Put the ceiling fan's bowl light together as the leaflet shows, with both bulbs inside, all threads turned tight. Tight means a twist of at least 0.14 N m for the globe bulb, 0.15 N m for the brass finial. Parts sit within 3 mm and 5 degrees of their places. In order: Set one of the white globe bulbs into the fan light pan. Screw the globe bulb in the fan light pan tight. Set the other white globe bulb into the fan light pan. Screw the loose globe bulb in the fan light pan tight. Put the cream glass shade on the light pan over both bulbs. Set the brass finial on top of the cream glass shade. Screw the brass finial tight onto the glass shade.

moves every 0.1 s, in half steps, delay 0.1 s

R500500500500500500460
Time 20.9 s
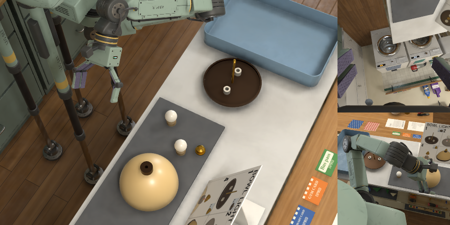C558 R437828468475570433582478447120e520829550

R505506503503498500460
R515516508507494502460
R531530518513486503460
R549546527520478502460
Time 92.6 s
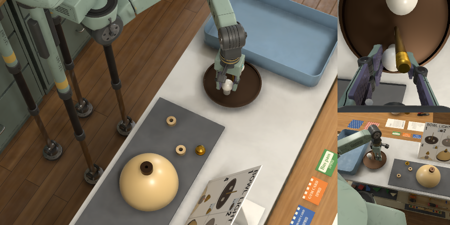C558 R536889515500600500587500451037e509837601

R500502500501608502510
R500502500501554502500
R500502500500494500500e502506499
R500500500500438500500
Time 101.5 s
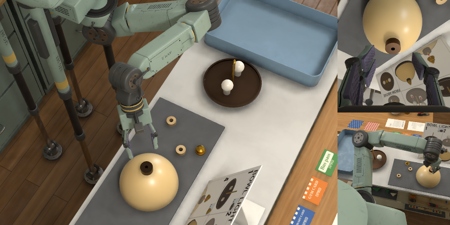C558 R467859442511593465596499527062e515821533

hold
hold
R502510496500500500495
R504522492500498500500
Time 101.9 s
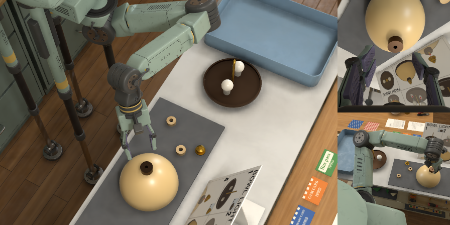C558 R467859441510593465596500528062e515821533

R508538485
R512548480500498500500
R510552478
R507548481
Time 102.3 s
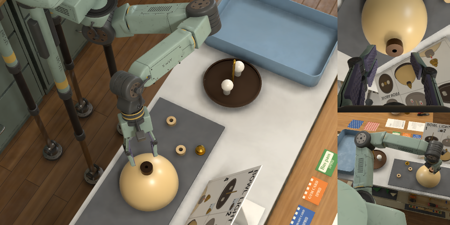C558 R468866439511593465596500529057e515824531

R506538485
R504526489
R502514496
hold
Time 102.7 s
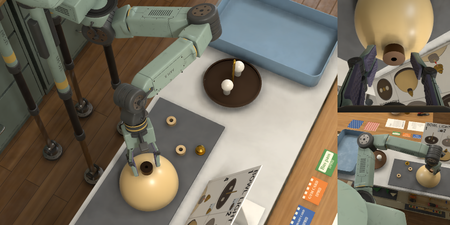C558 R470874435511593465596500529058e516828529

hold
R500500500500500500460
R500500500500500500460
R500500500500500500460
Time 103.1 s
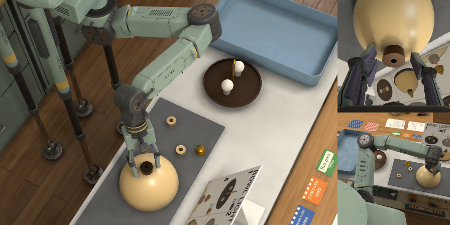C558 R470875435511593465596500529056e516828529

R500500500500500500460
R500500500500500500460
R500500500500500500490
R500500500500500500490
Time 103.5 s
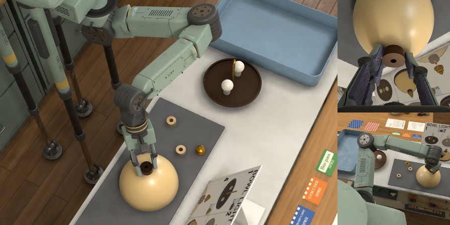C558 R470875435511593465596500529037e516828529

R500500500500500500490
hold
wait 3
R500486500
R501468502
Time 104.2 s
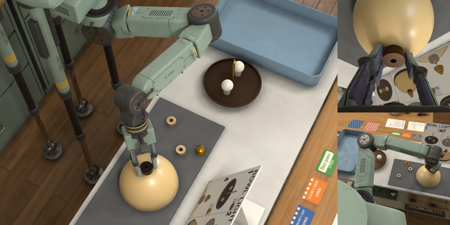C558 R470875435511593465596500529037e516828529

R509444511497496500500
R520426527497490500500
R538430552499484498500
R552446569500480500500e509484570
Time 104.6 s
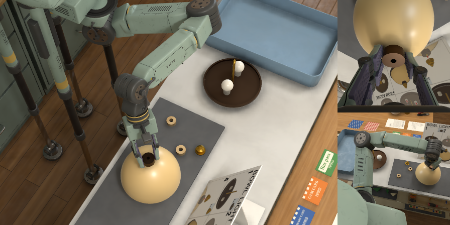C558 R473863439512593465594500534037e515824532

R561458579500476500500e511494582
R564460582500474500500
R562462581500474500500
R564462582500474500500
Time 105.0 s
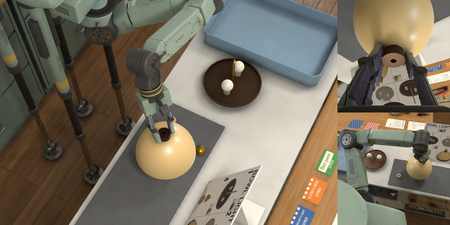C558 R485854455518593467587500549037e517821548

R564462582500474500500
R563462585502474499500
R564460582502474499500
R561462579500474500500e487504571
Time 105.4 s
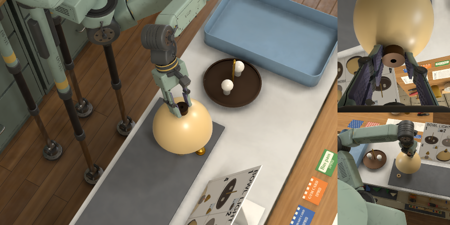C558 R498847472524593471577500564037e516820567

R562462581500474500500
R564462582500474500500
R562464581500474500500
R565468584500474500500e465488574
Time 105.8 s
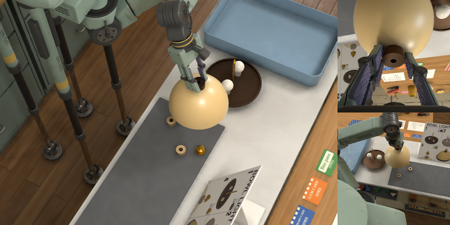C558 R511840489528593476564501577037e513821581

R565474584500474500500e456480576
R565480584500472497500e458488569
R566488585502470499500
R566494585500470500500
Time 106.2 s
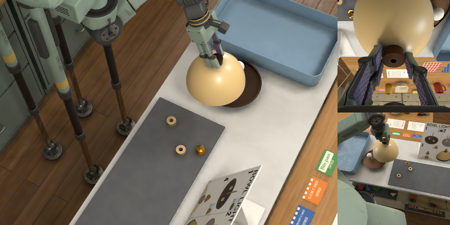C558 R525835506533593482548500588037e505819596

R562498581500472500500e467504551
R553500570500476500500e458484546
R539498553502482499500e463482536
R525496534500488497500e480492519
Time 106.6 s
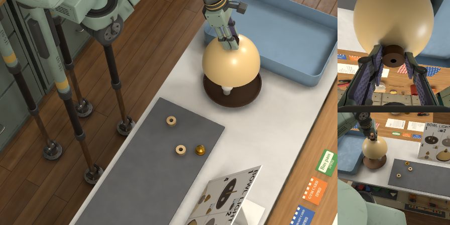C558 R536836520534593488532501595037e498819607

R513496515e492498509
R505498506500498500500
hold
hold
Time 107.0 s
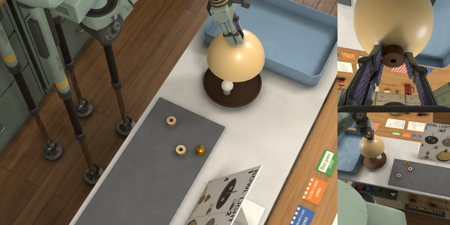C558 R540836525536593490527500596037e496818610

R499510498
R499526498
R499552498
R500570500
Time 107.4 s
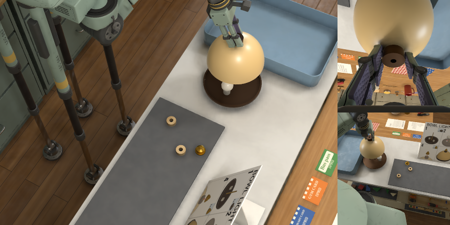C558 R540840525536593490527500596037e496819610

R500584500501500502500
R500582500
R499560498
R497536500
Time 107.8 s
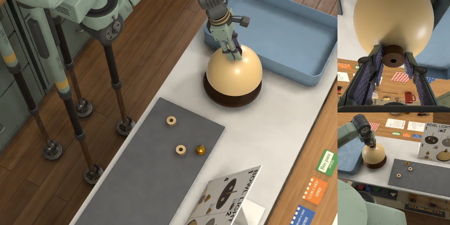C558 R540857524535593491527500596037e497827613

R498514501
hold
hold
hold
R497500500
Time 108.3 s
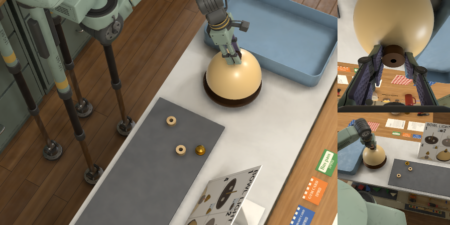C558 R540861525535593490527500596037e497829614

R498504501
R498508501500500503500
R498508501
R497508500
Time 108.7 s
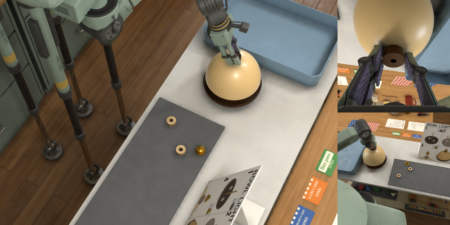C558 R540862525534594490527500596037e497830614

R497508500
R498508501
R501508502
R500508500
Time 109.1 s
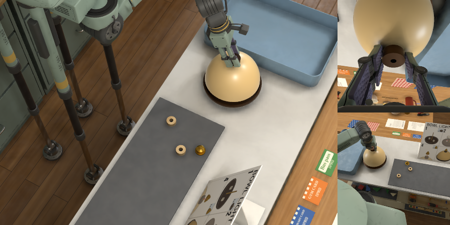C558 R540865525534594490527500596037e497831615

R500508500
R498508501
R498508501
R497510500
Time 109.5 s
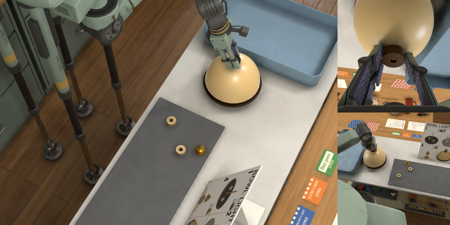C558 R540867525534594490527500596037e497832615

R499510498
R500508500
R500508500
R498508501
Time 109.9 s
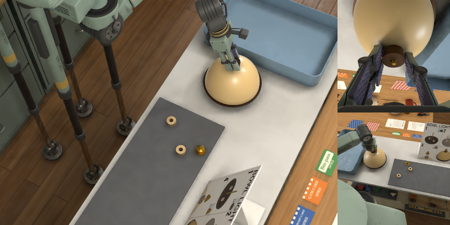C558 R540870525534594490527500596037e497833615

R498508501
R498506501
hold
R500498500
R500496500
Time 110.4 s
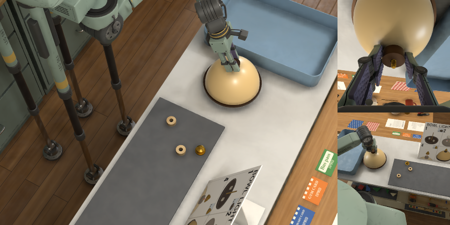C558 R540871525534593490527500596037e497834616

hold
hold
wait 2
R500500500500500500511
hold
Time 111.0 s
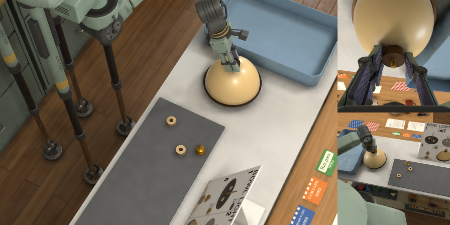C558 R540871525534594490527500596037e497834616

hold
hold
R498500501500500500508
R496490501
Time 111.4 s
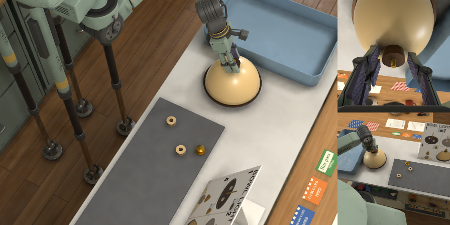C558 R540871525534594490527500596049e497834616

R490474501
R478460487496494501500
R463452465491486502500
R452462436487478506500
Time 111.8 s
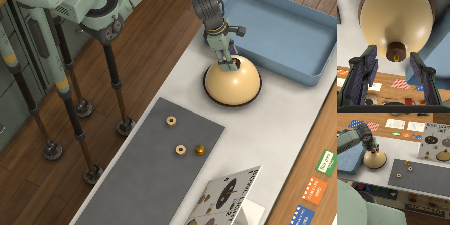C558 R537865523534593489524502597056e497832615

R448480413482470510500
R446502401479466512500
R447516399478466511500
R446528401479468512500
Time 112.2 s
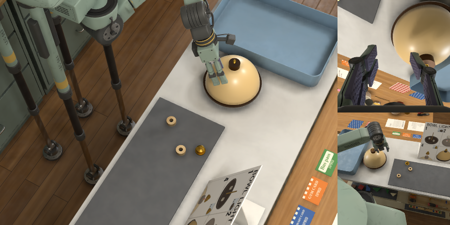C558 R526862505531594484502516599056e502824605

R449536405479468512500e538494430
R449544405479468512500e538500427
R450548406479468512500e535504424
R454546413482470513500
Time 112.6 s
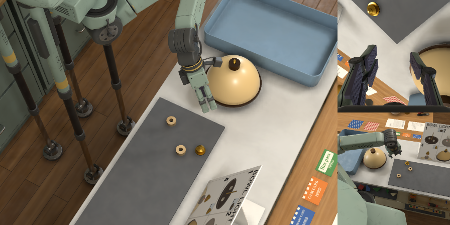C558 R516869488527594479480527594056e510822590

R455546418483472511500
R466536434486478509500
R477526454490484506500
R489514478494492505500
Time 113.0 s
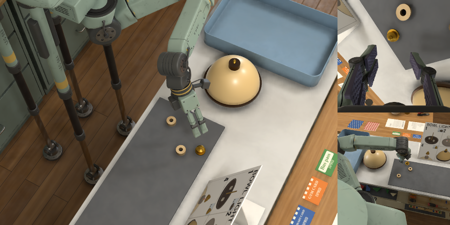C558 R507878470525593474459535584056e516822574

R495506491
hold
hold
hold
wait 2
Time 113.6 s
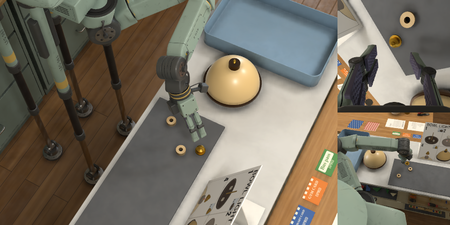C558 R506879468524593473456536582056e516823572

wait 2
R505506496503500503490
R508514494509500508500
R513524487517500514500
R516530482521500519500
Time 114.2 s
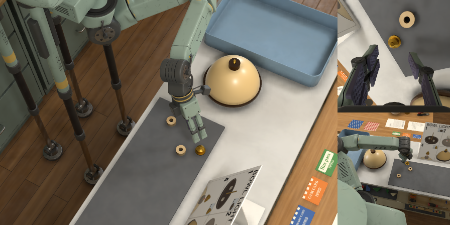C558 R507881467520595477455530584047e517823570

R518536477526500522500
R519540479528500524500
R516550482524500519500
R511560488516500513500
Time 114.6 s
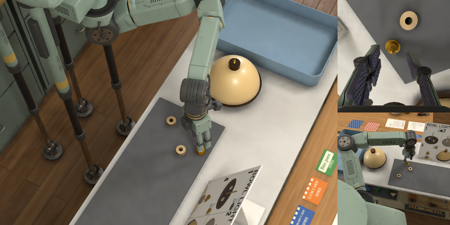C558 R510889463504600495452507587046e520827557

R505558493508500506500
R503542497
R500520500
R500508500
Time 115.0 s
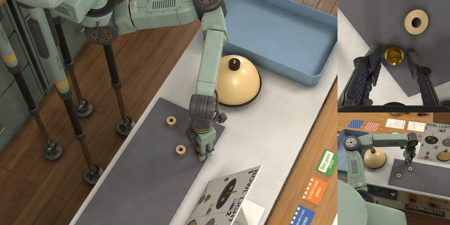C558 R512900462500600500452500588046e521833551

hold
R500500500500500500460
R500498500500500500460
R500498500500500500460
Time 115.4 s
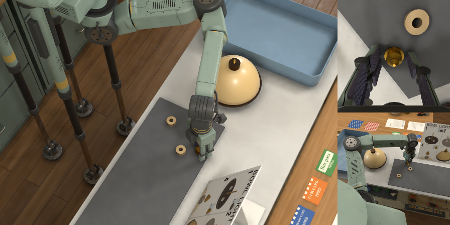C558 R511900462500600500452500588041e521833551

R500500500500500500462
hold
hold
hold
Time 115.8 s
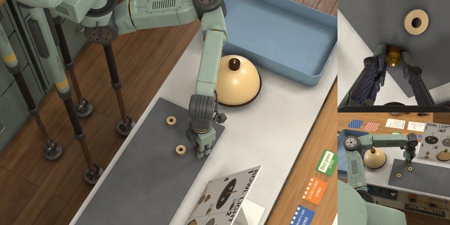C558 R511900462500600500452500588024e521833551

hold
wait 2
R500490500
R501474502500498500500
R505448512500494500500
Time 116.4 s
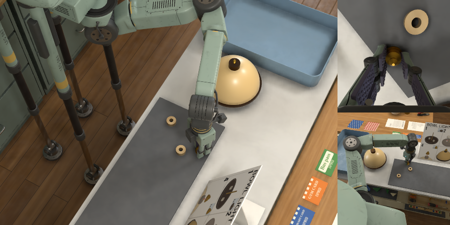C558 R511899462500600500452500588024e521833551

R512430527500490500500e493472529
R521426547500482500500
R530432564500476500500
R534440576500472500500
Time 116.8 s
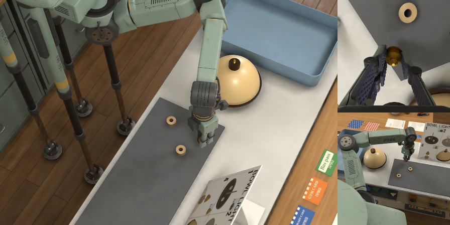C558 R514886467500600500445500584024e520827557

R538446583500468500500
R538452583501468502500
R541452586503466500500
R538452583503468500500e473482567
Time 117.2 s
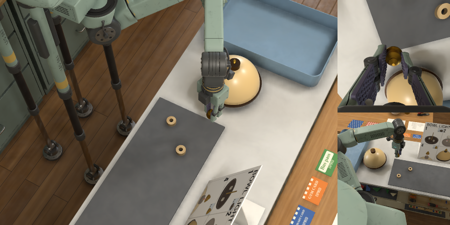C558 R521876481501600499430501572024e515821574

R536452584501468502500
R539454584500466500500
R541454586500466500500
R539460587500466500500
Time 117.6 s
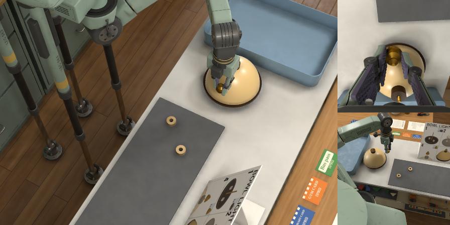C558 R528866499500600500415500553024e509817588

R538468586501466502500
R537482579503466500500
R532496567502470499500e477502538
R520514543502482499500
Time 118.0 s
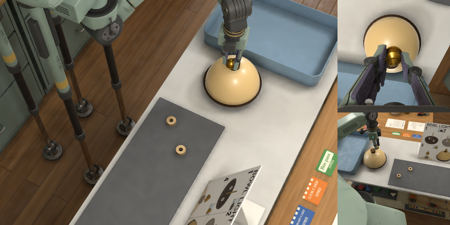C558 R538858519500600500404500528024e501814600

R511522522500490500500
R502518506
hold
hold
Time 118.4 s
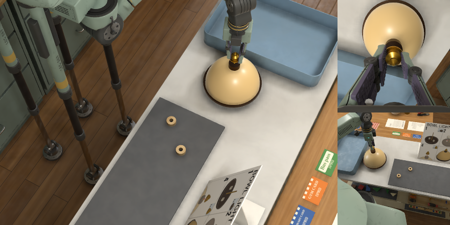C558 R541861525500600500402500519024e499816604

hold
R500502500
R501506502
R501510502501500502500
R501512502
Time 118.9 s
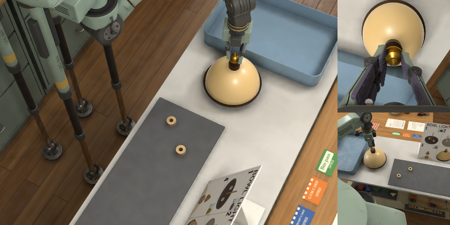C558 R541862525500600500402500519024e499816604

R500512500
R500512500
R500510500
R500512500
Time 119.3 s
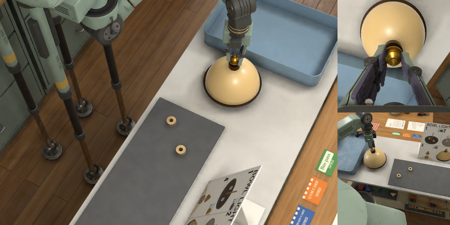C558 R541864525500600500402500519024e500817604

R500510500
R500498500
hold
hold
